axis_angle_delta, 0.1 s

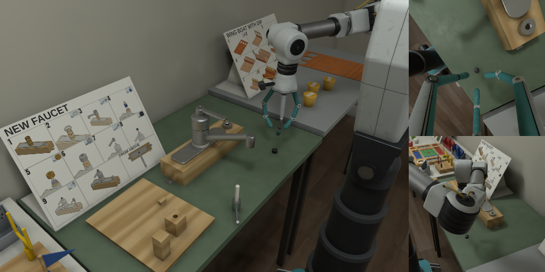R 339 -197 103, 0 0 -100, 50 -86 0, 43, tips 0 -28 199, 24 14 199, -24 14 199. Base. Camera -90 700 718, 53 -63 -56, -76 -64 0

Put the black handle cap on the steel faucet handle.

position: -0.1 0.0 -0.7; rotation: 0.80 -0.58 0.15 0.1; gripper: 4.3; thumb: 0.0 0.0 0.0; index: -0.1 0.0 0.0; middle: 0.0 0.0 0.0
base: 0.0 0.0 0.0
